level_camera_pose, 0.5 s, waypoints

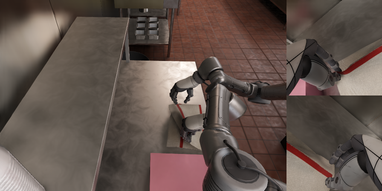R 190 727 687, -1 100 0, -100 -1 5, 32, tips 15 26 134, 25 74 135, 6 75 135, -11 75 131. L 194 710 471, -1 100 0, 100 1 -5, 0, tips 18 -46 132, 26 -58 135, 3 -54 134, -11 -51 131. Camera 787, 0 71 71, 100 0 0
R548682422499600500400499505032t500500500i500500500m500500500r500500500 L548677368499600500600501495000t500500500i500500500m500500500r500500500

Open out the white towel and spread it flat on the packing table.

R547682419499600500400499505032m500501500r500500501 L549674368499600500600501495000t505461476i494526487m502510494r500498500
